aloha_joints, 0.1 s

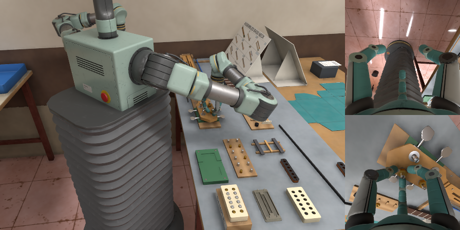R joints 56 47 -61 123 -151 128 154, 392 -210 55, -4 4 -100, 66 75 1, 25, tips 0 -20 147, 18 10 147, -18 10 146. L joints 88 74 -76 122 -127 123 -5, 380 372 188, 0 -1 -100, 98 -18 0, 80, tips 0 48 147, 42 -24 146, -41 -24 146. Torso joints 370. Base. Camera -516 -736 709, 64 54 -55, 64 -77 -2
[1.528, 1.284, -1.332, 2.126, -2.225, 2.155, -0.079, 0.56, 0.000, 0.048, 0.147, 0.042, -0.024, 0.146, -0.041, -0.024, 0.146, 0.975, 0.813, -1.073, 2.151, -2.639, 2.241, 2.696, 0.18, 0.000, -0.020, 0.147, 0.018, 0.010, 0.147, -0.018, 0.010, 0.146, 0.370, 0.000, 0.000, 0.000]

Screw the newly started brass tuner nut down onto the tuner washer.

[1.528, 1.284, -1.331, 2.126, -2.225, 2.155, -0.079, 0.56, 0.000, 0.048, 0.147, 0.042, -0.024, 0.146, -0.042, -0.024, 0.146, 0.990, 0.818, -1.089, 2.157, -2.628, 2.230, 2.642, 0.18, 0.000, -0.020, 0.147, 0.018, 0.010, 0.147, -0.018, 0.010, 0.146, 0.370, 0.000, 0.000, 0.000]
